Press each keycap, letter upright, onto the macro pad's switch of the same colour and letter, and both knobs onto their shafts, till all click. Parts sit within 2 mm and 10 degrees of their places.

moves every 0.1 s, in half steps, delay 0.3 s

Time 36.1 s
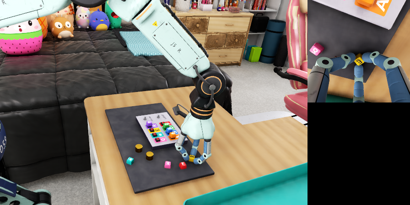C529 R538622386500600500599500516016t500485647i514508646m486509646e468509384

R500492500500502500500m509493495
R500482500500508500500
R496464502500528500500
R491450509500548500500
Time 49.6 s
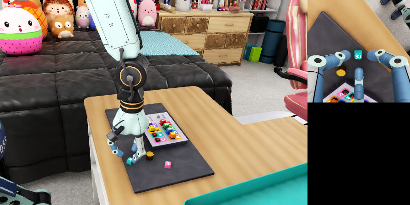C529 R491618381500600500444500583036t500474646i522513646m477513647e450479383

R500518500t500504498i495497498m506496498
Rt500503500i497498500m503498500
R500504500t500504499i496498499m504498498
Rt500508497i491495496m508495496
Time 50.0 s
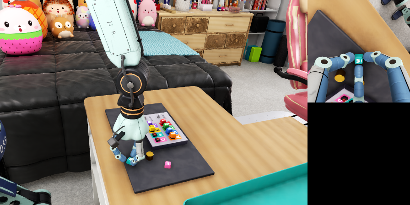C529 R492622381500600500443500582020t500482646i516509646m485509646e453482383

Rt500512494i485491491m514492491
Rm513492492
R500500500t500509496i489492494m509494495
R500492500500502500500t500507497i492494495m506496497
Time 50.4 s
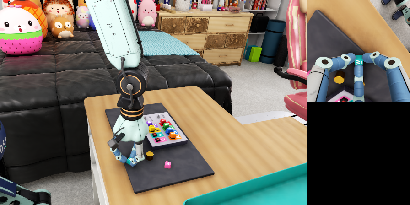C529 R492623381500600500443500582013t500485645i513508645m488507644e453483383

R500482502500510500500
R502468504500526500500m507497497
R505458506500546500500
R510456515500568500500
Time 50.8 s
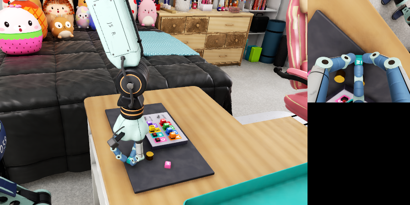C529 R492621381500600500445500584014t500485646i513508645m488507645e452481383

R517460528500584500500t500509496i490492495m509495496
R526470539498590502500t500510495i489491493m510494494
R531482547498592502500t500511494i487490492m511493493
R533492551500592500500
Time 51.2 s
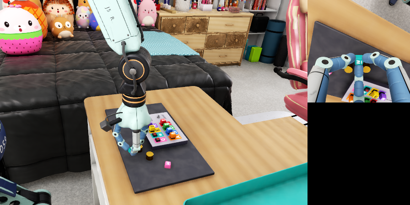C529 R494612384501600500490500600014t500485646i513508645m488507645e448476385

R533498551500594498500m510494494
R531500549500594500500
R529502547500594500500
R529504545500594498500
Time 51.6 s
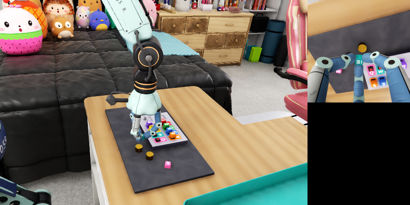C529 R501609395500600500556500583013t500485645i514508645m489507644e449478390

R526506541500592498500
R522512534500586500500
R517514528500576500500
R510514515500556500500
